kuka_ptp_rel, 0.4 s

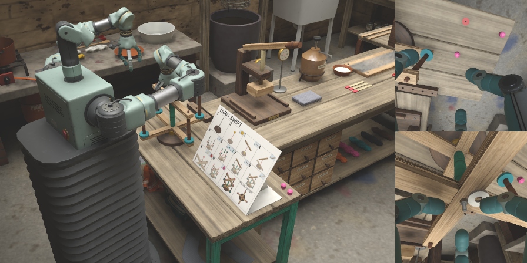R joints 92 3 -89 86 -131 97 156, 536 103 1013, 25 15 -96, 17 97 19, 45, tips 0 -30 134, 29 16 133, -25 16 133. L joints 95 60 -77 94 -138 136 109, 487 390 1092, -1 0 -100, -57 82 0, 82, tips 0 15 147, 56 -33 147, -57 -33 146. Torso joints 401. Base. Camera -490 -1278 1959, 54 63 -56, 76 -65 -1

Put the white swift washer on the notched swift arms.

R: PTP_REL {A1 1.34, A2 -6.05, A3 -0.48, A4 -12.28, A5 5.51, A6 6.80, A7 -1.54}
R: GRIP(45.3)
R: SET_thumb({thumb_x 0.0, thumb_y 0.6, thumb_z -1.0})
R: SET_index({index_x -3.2, index_y -1.6, index_z 0.0})
R: SET_middle({middle_x 0.8, middle_y -1.0, middle_z 0.0})
L: PTP_REL {A1 0.00, A2 -0.08, A3 -0.02, A4 -0.07, A5 -0.02, A6 0.00, A7 0.01}
L: GRIP(81.7)
